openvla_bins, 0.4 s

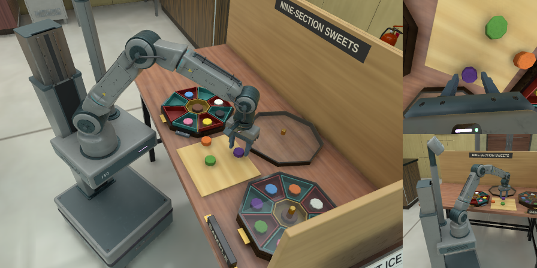R 138 54 1042, -2 72 69, -80 -42 42, 53. Base. Camera 790, 3 -72 -69

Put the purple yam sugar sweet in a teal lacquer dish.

128 133 133 128 128 128 123 128 128 128
